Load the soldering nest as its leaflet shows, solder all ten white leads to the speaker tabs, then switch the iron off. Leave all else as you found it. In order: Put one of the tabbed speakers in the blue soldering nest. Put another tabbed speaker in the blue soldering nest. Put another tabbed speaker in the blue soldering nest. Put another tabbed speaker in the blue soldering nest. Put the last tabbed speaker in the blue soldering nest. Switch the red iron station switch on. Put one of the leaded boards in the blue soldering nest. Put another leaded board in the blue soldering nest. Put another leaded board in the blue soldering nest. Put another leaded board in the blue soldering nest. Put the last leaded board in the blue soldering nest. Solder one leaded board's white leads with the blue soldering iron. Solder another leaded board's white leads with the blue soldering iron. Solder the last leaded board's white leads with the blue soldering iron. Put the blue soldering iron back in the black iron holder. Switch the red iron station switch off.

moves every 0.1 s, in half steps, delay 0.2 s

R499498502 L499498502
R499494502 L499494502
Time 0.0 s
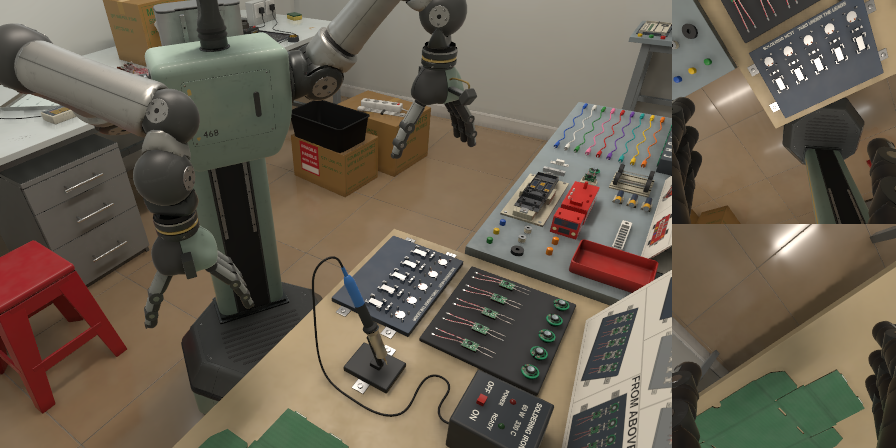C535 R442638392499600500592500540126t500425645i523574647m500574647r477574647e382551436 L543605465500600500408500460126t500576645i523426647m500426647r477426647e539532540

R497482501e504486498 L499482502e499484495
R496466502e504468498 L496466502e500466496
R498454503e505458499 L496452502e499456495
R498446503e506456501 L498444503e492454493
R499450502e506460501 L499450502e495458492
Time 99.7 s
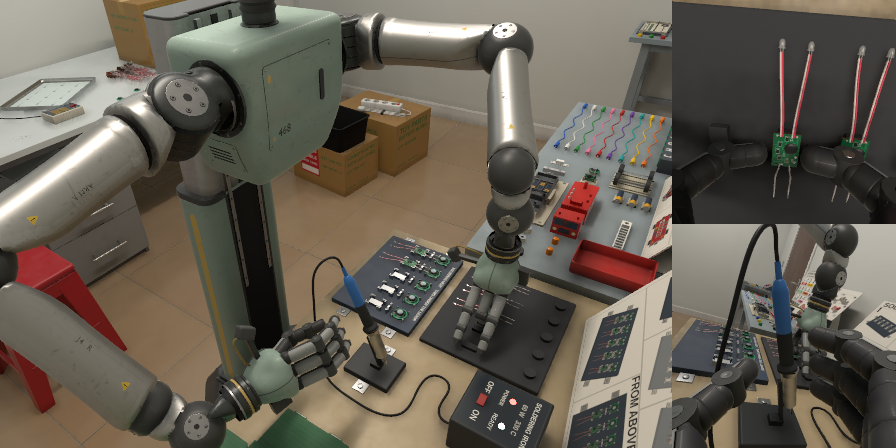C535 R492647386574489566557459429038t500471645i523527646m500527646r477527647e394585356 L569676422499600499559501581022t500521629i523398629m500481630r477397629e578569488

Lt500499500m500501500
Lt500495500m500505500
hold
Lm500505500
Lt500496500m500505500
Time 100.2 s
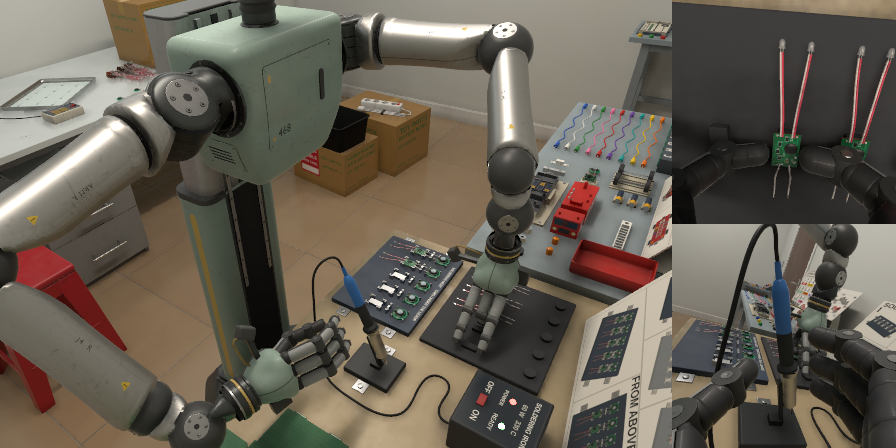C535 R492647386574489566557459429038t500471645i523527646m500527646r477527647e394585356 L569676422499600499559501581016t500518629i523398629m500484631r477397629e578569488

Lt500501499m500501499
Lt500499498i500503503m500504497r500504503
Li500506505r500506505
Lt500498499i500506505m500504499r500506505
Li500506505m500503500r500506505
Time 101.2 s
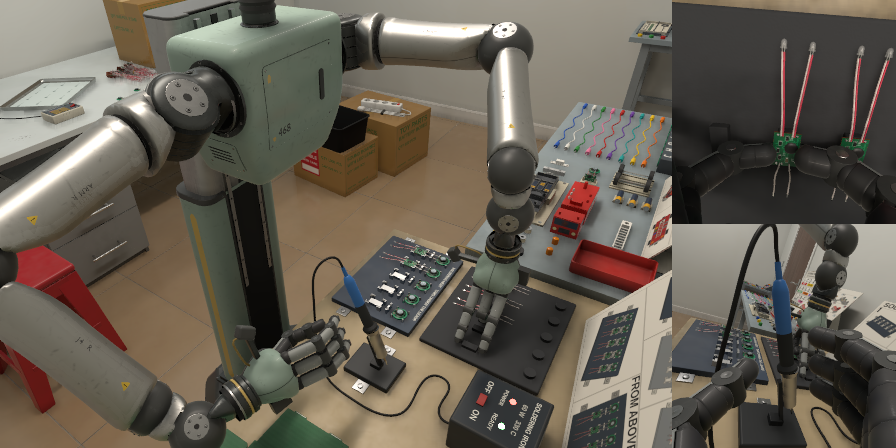C535 R492647386574489566557459429038t500471645i523527646m500527646r477527647e394585356 L569676422499600499559501581012t500516628i523407637m500487630r477410639e578569488

hold
Li500499499m500503498r500497498
Lr500497498
Lr500497498
Li500499499m500503499r500497498
hold
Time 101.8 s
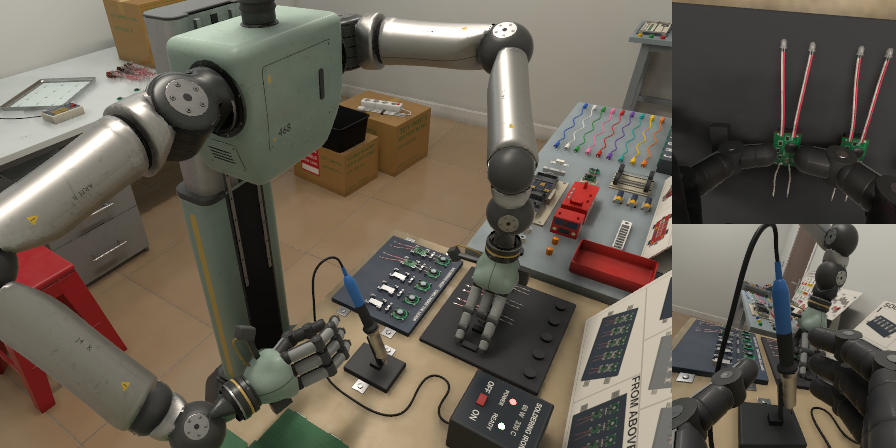C535 R492647386574489566557459429038t500471645i523527646m500527646r477527647e394585356 L569676422500600499559501581011t500516628i523408638m500487630r477404635e578569488

hold
hold
L501486503i500494495r500494495
L497470505
L487454511r500495495
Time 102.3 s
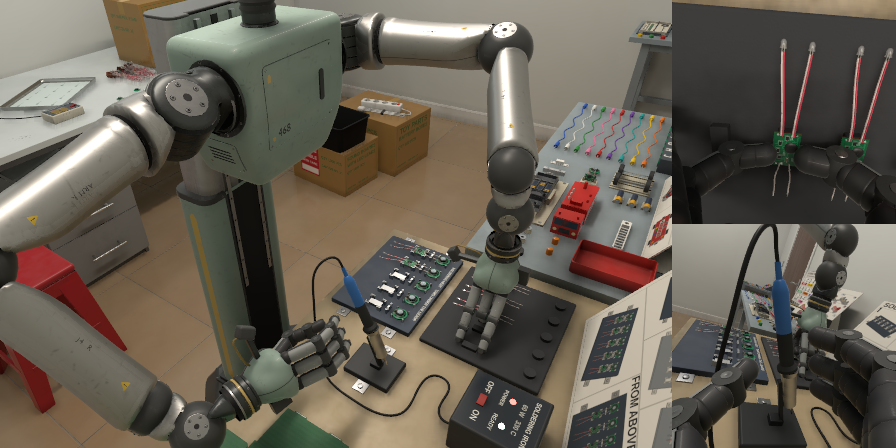C535 R492647386574489566557459429038t500471645i523527646m500527646r477527647e394585356 L569675422499600499559501581011t500516629i523409639m500487631r477401633e578569488

L472450520i500494495
L448466536i500494495r500497497e509476524
L427486552499500502500r500495495e511486528
L416498559
L416498562499500502500
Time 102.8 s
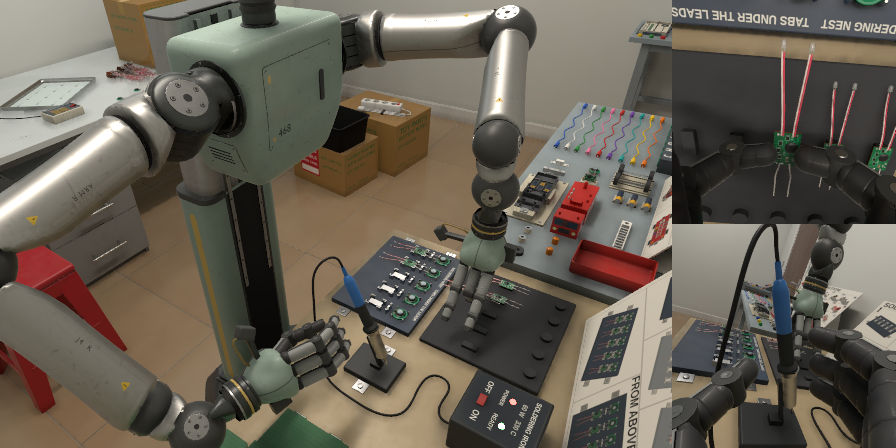C535 R492647386574489566557459429038t500471645i523527646m500527646r477527647e394585356 L558667429499600498559502581011t500516629i523408638m500488631r477399630e580562494

L415500561
L415500561499500502500e501504503
L420502557e499506495
L427504552499500502500e498508492
L446514540
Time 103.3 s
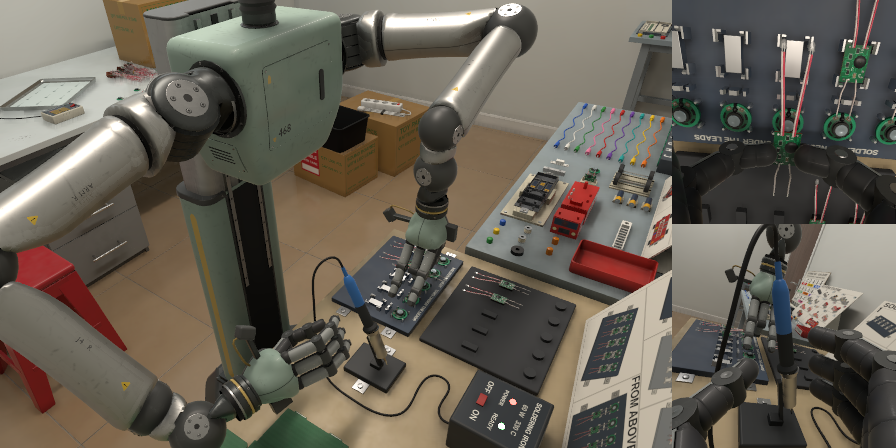C535 R492647386574489566557459429038t500471645i523527646m500527646r477527647e394585356 L536667445499600497559503581011t500516629i523408638m500488631r477398629e581564497

L470520524
L487516511
hold
hold
hold
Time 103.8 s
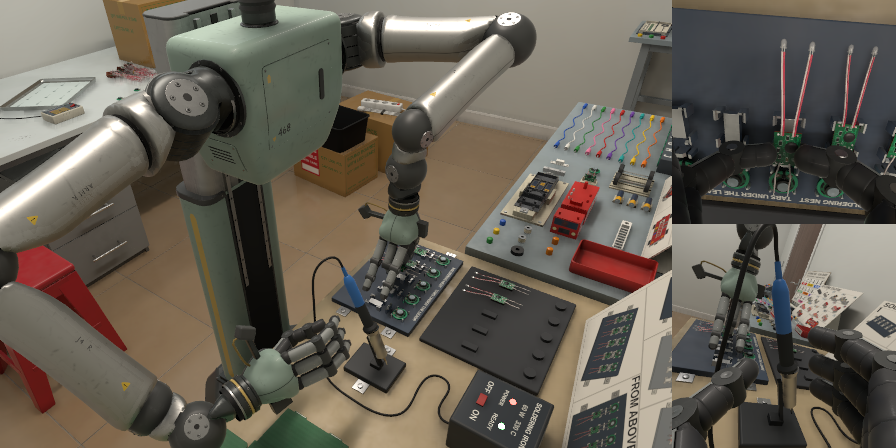C535 R492647386574489566557459429038t500471645i523527646m500527646r477527647e395585356 L528670451498600497559504581011t500516629i523408638m500488631r477398629e581567495

L501508503499498502500
L502518504498496503500
L502520504496496502500
L501516503
L498512503
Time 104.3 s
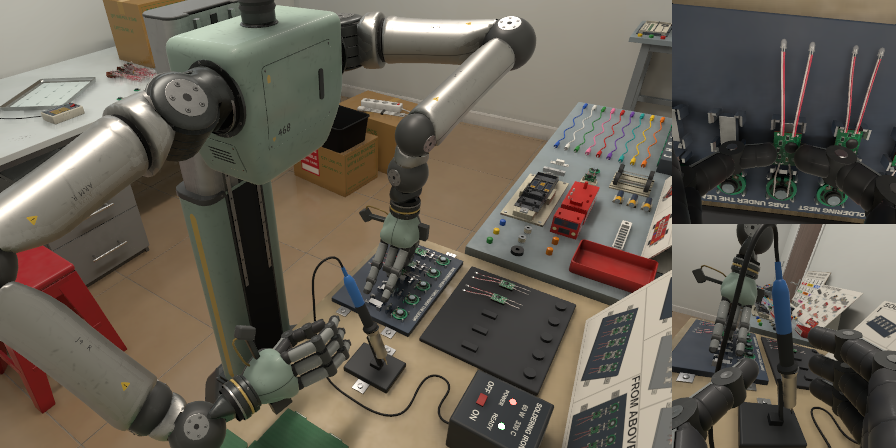C535 R492647386574489566557459429038t500471645i523527646m500527646r477527647e395585356 L528673451497600495557506582011t500516629i523408638m500488631r477398629e582570497

L498510503
L499506502
L499502502
hold
hold
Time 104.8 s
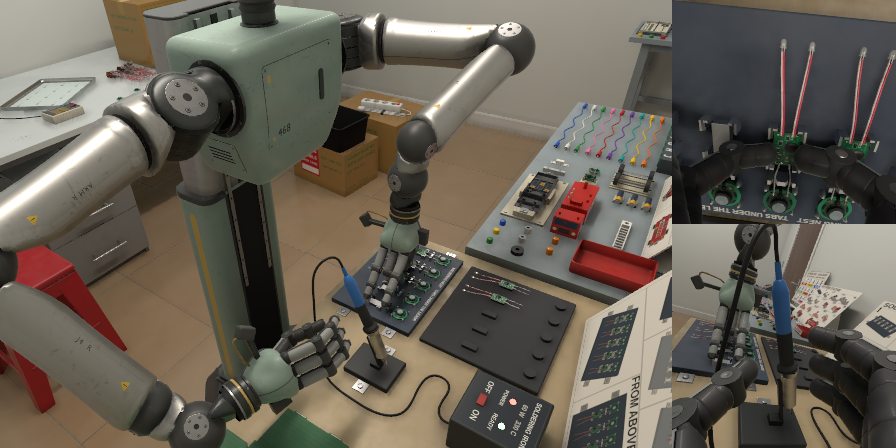C535 R492647386574489566557459429038t500471645i523527646m500527646r477527647e395585356 L528675451497600495557506582011t500516629i523407637m500487631r477398629e582571497

Lt500499500i500498499m500502500r500498499
Lt500500501i500499500m500501500r500499500
Lt500501500m500499500
hold
Lt500502500m500498500r500501501
Lt500502500m500498500
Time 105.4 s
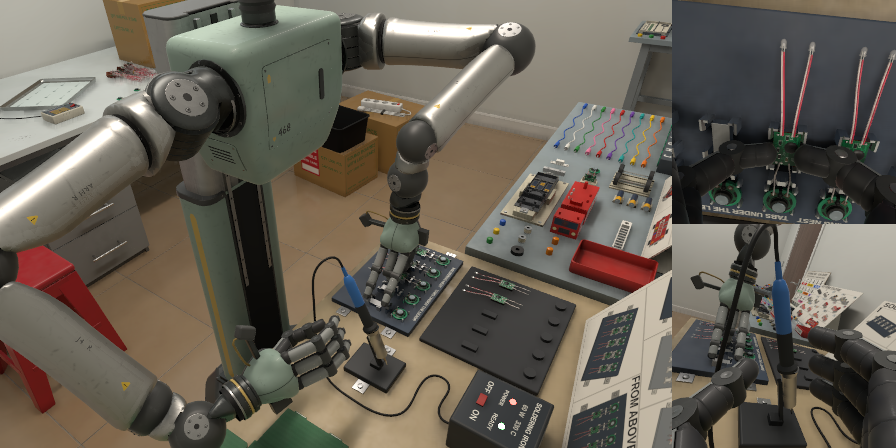C535 R492647386574489566557459429038t500471645i523527646m500527646r477527647e395585356 L528675451497600495557506582012t500517629i523407637m500487631r477397629e582572497

Lt500506501m500494500
Lt500507500i500498498m500493500
Li500491492
Lt500504501i500490492
Lt500503501i500492493
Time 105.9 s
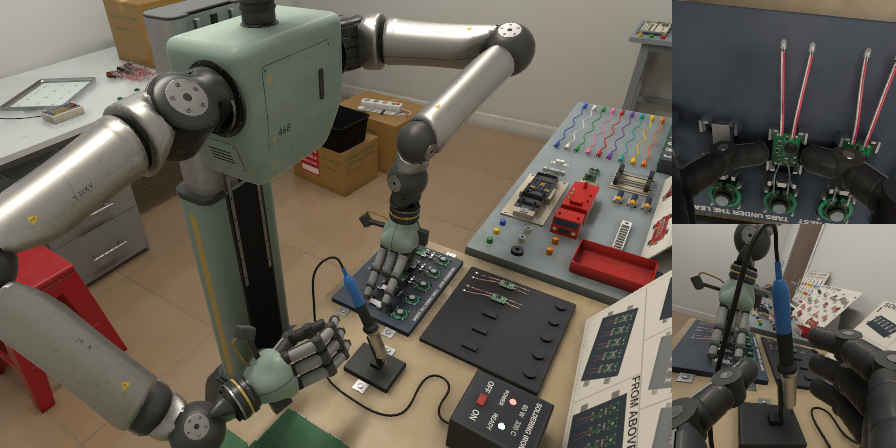C535 R492647386574489566557459429038t500471645i523527646m500527646r477527647e395585356 L528676451497600495557506582025t500523629i523407637m500480631r477398629e582572497

Li500495496
Lt500502500i500496496
hold
hold
Li500496496
L501492503i500496496
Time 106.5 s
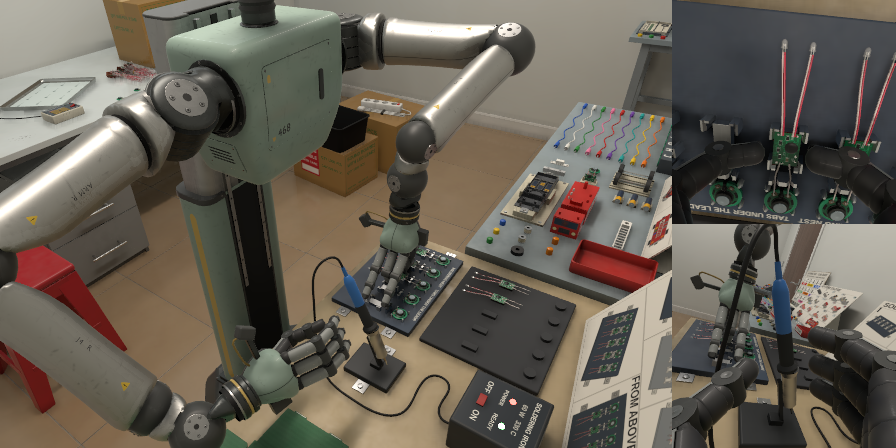C535 R492647386574489566557459429038t500471645i523527646m500527646r477527647e395585356 L528675451497600495557506582027t500524628i523401633m500479631r477398629e582571496

L501476503t500502501
L507458500t500500501
L517446494500502500500t500498500
L539452486500504500500i500496496e505458524
L571474475501506498500e507470527
L592492467503506499500e506486522
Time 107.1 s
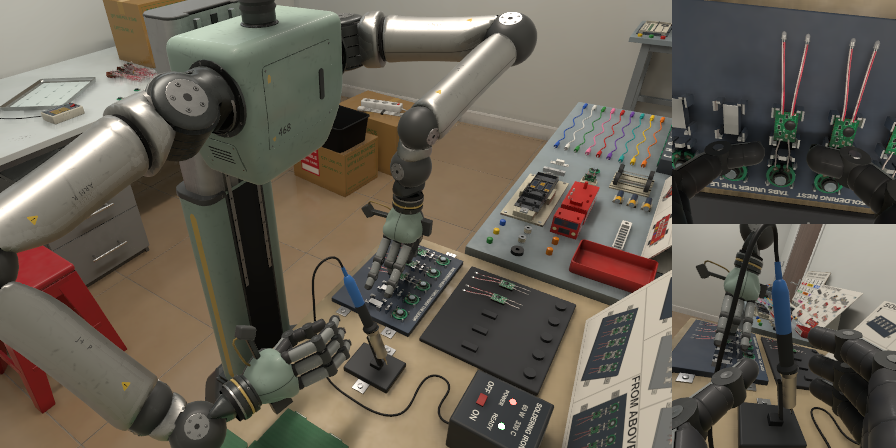C535 R492647386574489566557459429038t500471645i523527646m500527646r477527647e394585356 L531666449497600495558506581028t500524629i523402633m500479631r477398629e582564500

L599498463503506499500e503492514
L596500464501506498500i500496496e501496505
L595502466501506498500e499498497
L594506468502506497500
L594508468500506496500
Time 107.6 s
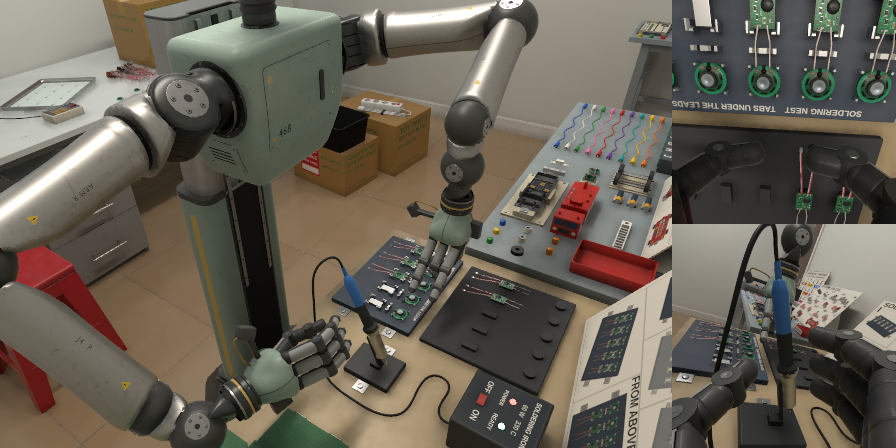C535 R492647386574489566557459429038t500471645i523527646m500527646r477527647e394585356 L556665440497600497562504578027t500523629i523402633m500479631r477398629e583561504

L576512473499504497500i500496496
L550518483501502498500
L526518492501502498500
L508508498
Li500496496
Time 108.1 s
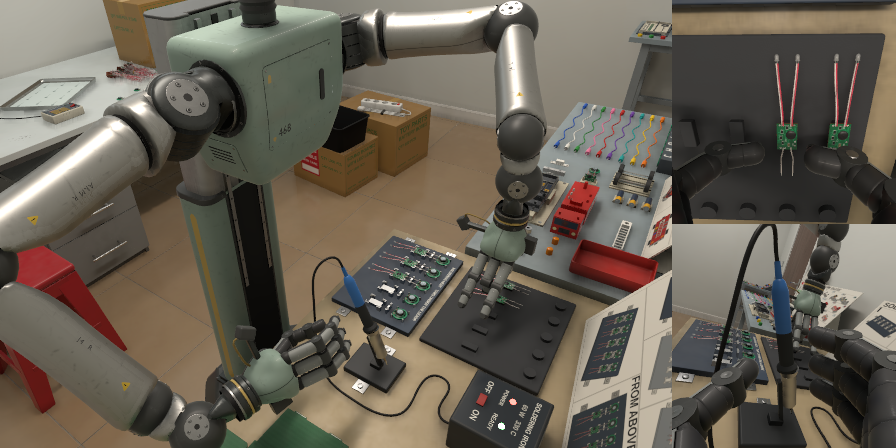C535 R492647386574489566557459429038t500471645i523527646m500527646r477527647e394585356 L575669432498600499565502576027t500523629i523402633m500479631r477398629e582564499

L498498503498500499500
L501498503
L500504500498496499500i500495496m500501499
L500516500498486499500t500497499i500496496m500505498r500501501
L500524500500484500500t500499500i500495496m500502500r500500499
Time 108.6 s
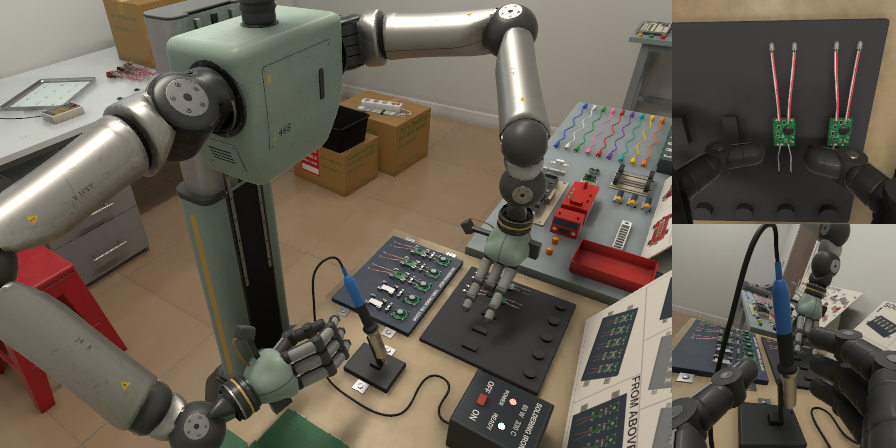C535 R492647386574489566557459429038t500471645i523527646m500527646r477527647e394585356 L576669432499600499566502576027t500523629i523403634m500479631r477398629e582564500

L500522500500490500500t500498499i500497497m500503499r500501500
L497520501t500499501m500499501r500499499
L499518502498498499500i500496496
L501512503i500497498r500497498
Lr500496496
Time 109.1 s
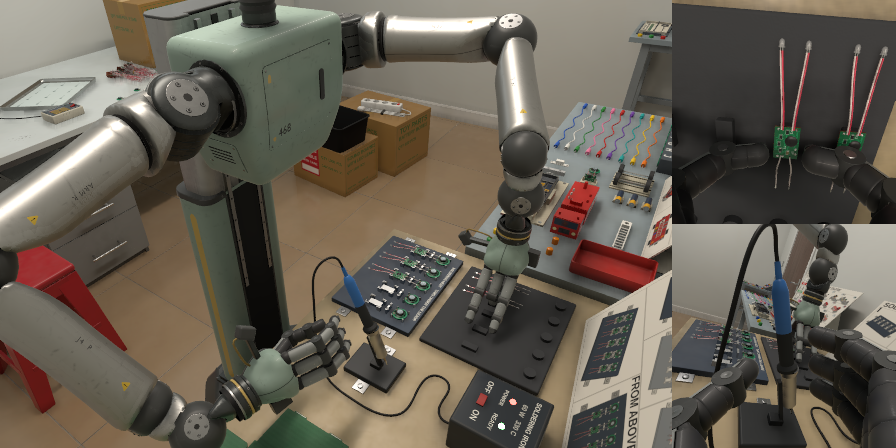C535 R492647386574489566557459429038t500471645i523527646m500527646r477527647e394585356 L575675431499600498559502581022t500521629i523401632m500482630r477401632e582569499

Li500497497r500498498
hold
hold
hold
Lt500496500m500504500
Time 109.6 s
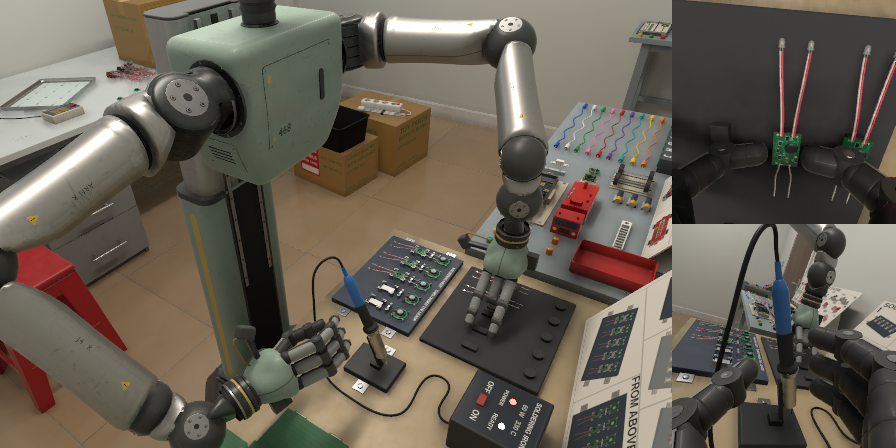C535 R492647386574489566557459429038t500471645i523527646m500527646r477527647e394585356 L576676431500600498558502581022t500521629i523398629m500481631r477398629e582569499

Lt500495500m500505500
Lm500505500
Lt500496500m500505500
Lt500501500m500501500
Lt500500498i500502502m500503498r500502502
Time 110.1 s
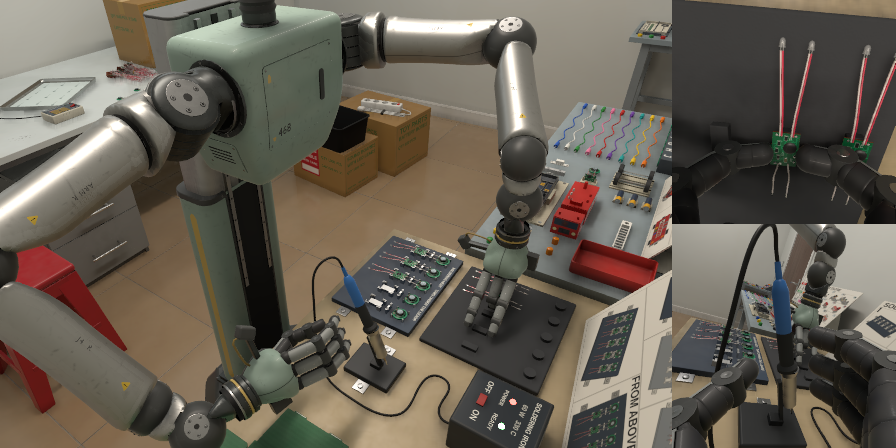C535 R492647386574489566557459429038t500471645i523527646m500527646r477527647e394585356 L576676431500600498558502581014t500517629i523397629m500485631r477398629e582569499

Lt500499498i500506505m500504497r500506505
Lt500497498m500505498
Li500506505m500503499r500506505
Li500506505r500506505
Li500507505m500503499r500506505
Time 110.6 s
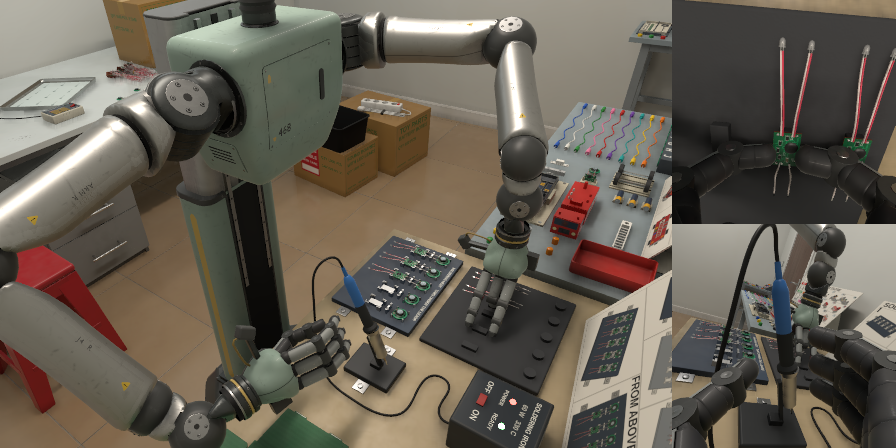C535 R492647386574489566557459429038t500471645i523527646m500527646r477527647e394585356 L576676431499600498558502581012t500516628i523403634m500487630r477403634e582569499

Lr500503502
Lr500500499
Li500497498r500499499
Lr500499499
hold
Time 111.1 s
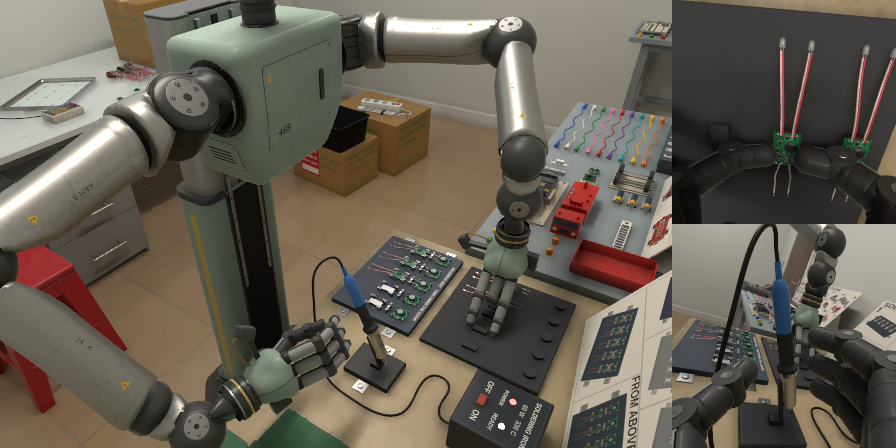C535 R492647386574489566557459429038t500471645i523527646m500527646r477527647e394585356 L576676431499600498558502581012t500516628i523407637m500487630r477411640e582569499

Li500497498
Li500497498r500498499
hold
Li500499499
Li500499499
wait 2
L499484502i500493494r500494495e495484492
L496466502e497474498
L478454506r500494495
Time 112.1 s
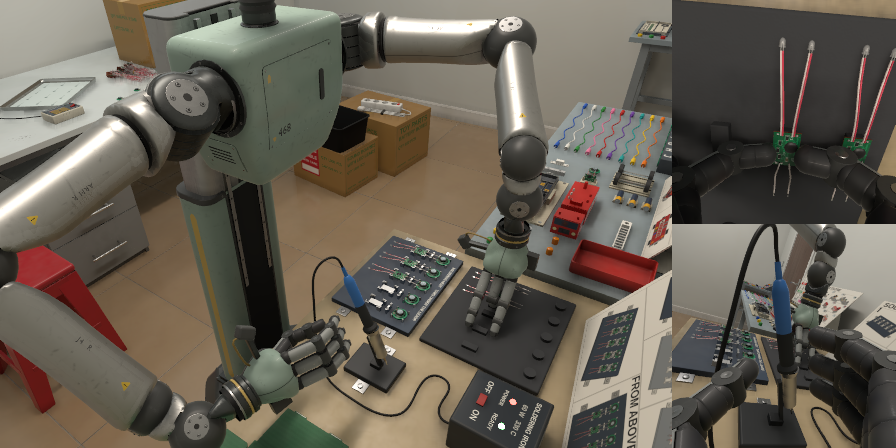C535 R492647386574489566557459429038t500471645i523527646m500527646r477527647e394585356 L576676431499600498558502581012t500516628i523403634m500487630r477410639e582568499

L454452510r500494495
L426468514
L404488517r500494495
L393498520
L391500519e488502469
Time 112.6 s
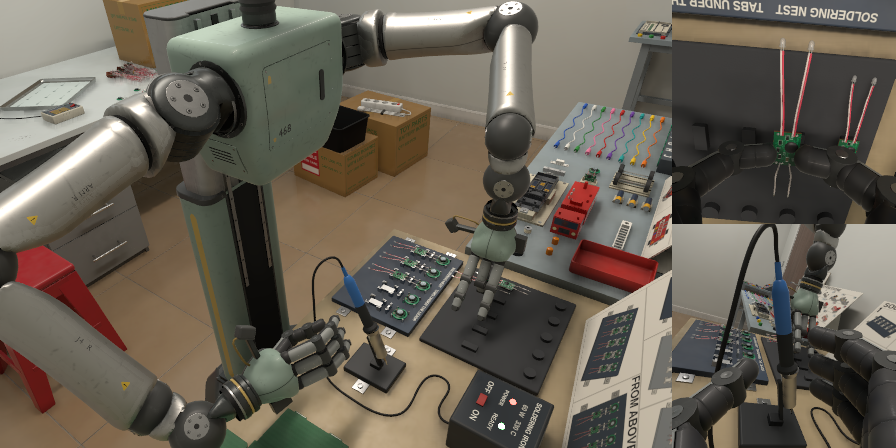C535 R492647386574489566557459429038t500471645i523527646m500527646r477527647e394585356 L564667433500600498558502581011t500516628i523396628m500487630r477408638e582563500

L391500519e485500463
L390500520
L394502521
L405504518
L428512515501502503500
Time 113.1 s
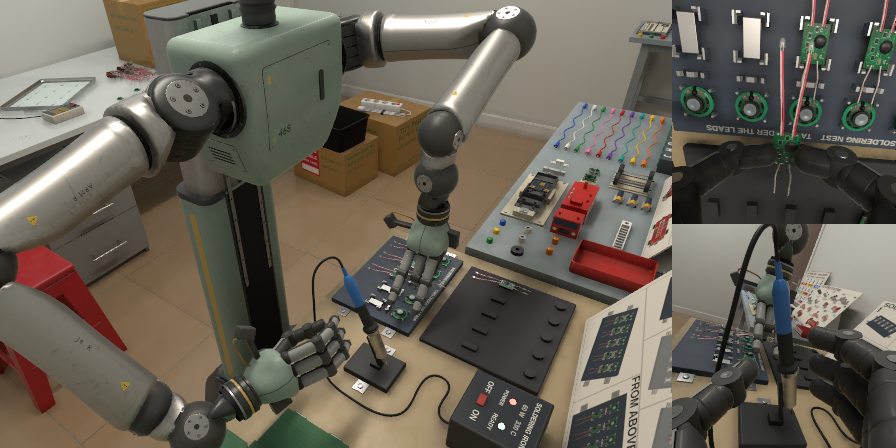C535 R492647386574489566557459429038t500471645i523527646m500527646r477527647e394585356 L535667438500600498558502581011t500516628i523396628m500487630r477407637e578565490

L454520510
L481516505
hold
hold
hold
